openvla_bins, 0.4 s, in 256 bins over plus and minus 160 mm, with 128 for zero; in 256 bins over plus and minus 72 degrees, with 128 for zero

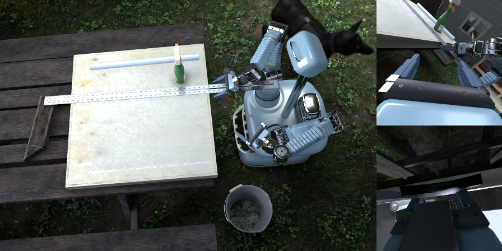R 148 -189 1847, -73 29 61, 4 92 -39, 75. L 274 -1 1710, -66 -60 45, 62 -77 -13, 94. Camera 2429, -5 -39 -92

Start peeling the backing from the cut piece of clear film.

135 119 106 128 129 129 202 128 128 128 128 128 128 255
